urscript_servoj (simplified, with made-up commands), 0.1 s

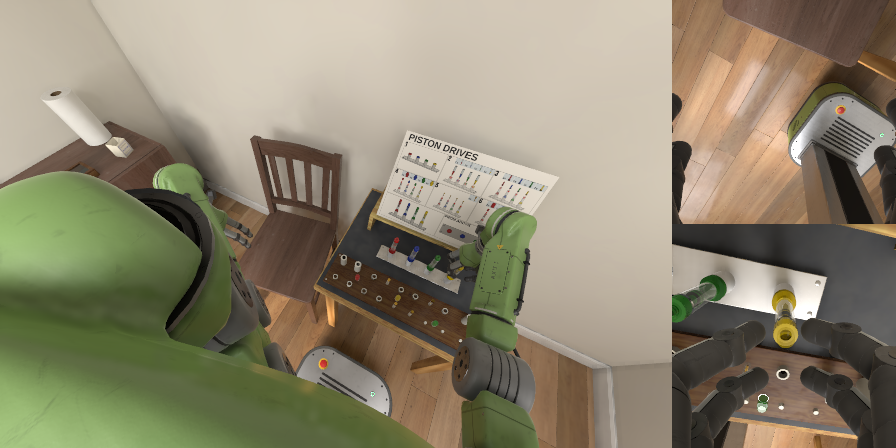R joints -3 -4 58 48 135 128 -145, 532 -168 122, 0 0 -100, 22 -98 0, 22, tips 18 -19 146, 18 19 147, -18 19 146, -18 -19 147. L joints 60 -34 83 62 58 -144 118, 259 504 185, 0 0 -100, 51 -86 0, 126, tips 18 74 147, 18 -74 147, -18 -74 147, -18 74 147. Torso joints 765. Base. Camera 95 34 831, 49 26 -84, 47 -88 0
right: servoj([-0.0610, -0.0660, 1.0046, 0.8450, 2.3482, 2.2344, -2.5285])
right: rq_move(210)
right: set_thumb([0.018, -0.019, 0.146])
right: set_index([0.018, 0.019, 0.147])
right: set_middle([-0.018, 0.019, 0.146])
right: set_ring([-0.018, -0.019, 0.147])
left: servoj([1.0483, -0.5980, 1.4488, 1.0901, 1.0039, -2.5202, 2.0552])
left: rq_move(0)
left: set_thumb([0.018, 0.074, 0.147])
left: set_index([0.018, -0.074, 0.147])
left: set_middle([-0.018, -0.074, 0.147])
left: set_ring([-0.018, 0.074, 0.147])
set_torso([0.765])
set_base([0.000, 0.000, 0.0000])

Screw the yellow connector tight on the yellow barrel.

right: servoj([-0.0506, -0.0816, 1.0402, 0.7988, 2.3839, 2.1825, -2.7243])
right: set_index([0.018, 0.019, 0.146])
right: set_middle([-0.018, 0.018, 0.146])
right: set_ring([-0.018, -0.018, 0.146])
left: servoj([1.0486, -0.5828, 1.4099, 1.1163, 1.0080, -2.5253, 2.0589])
set_torso([0.769])
